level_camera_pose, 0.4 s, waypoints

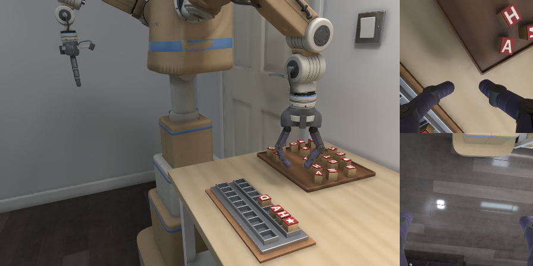R -487 144 1111, 0 100 0, 42 0 -91, 126, tips 0 -74 146, 0 74 147. L 232 316 649, 0 100 0, 98 0 -20, 29, tips 0 24 146, 0 -22 147. Base. Camera 395, -2 33 94, 100 5 0
R378536528500600500542500409126t500500500i500500500 L558579412500600500598500480029t500500500i500500500 B500500500

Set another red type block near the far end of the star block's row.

L574583438500600500578500437030i500499500
